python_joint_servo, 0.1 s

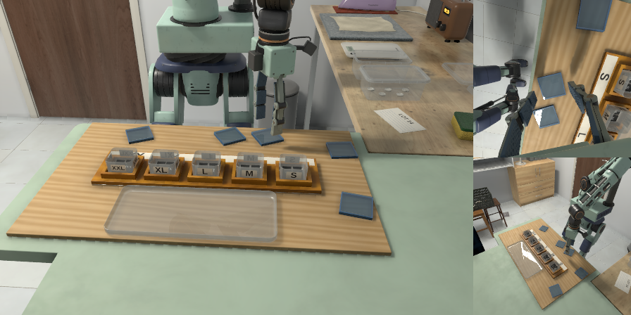R joints -75 46 -55 123 58 43 47, 376 193 63, 0 -1 -100, 91 40 0, 73. Torso joints 395. Base. Camera 1174 122 492, -83 0 -56, 0 100 0
arm.servo_j([-1.305, 0.799, -0.951, 2.153, 1.008, 0.744, 0.820])
arm.gripper.move(0.073)
torso.move(0.395)
base.move(0.000, 0.000, 0.000)

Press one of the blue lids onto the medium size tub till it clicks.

arm.servo_j([-1.284, 0.805, -0.927, 2.159, 1.044, 0.727, 0.810])
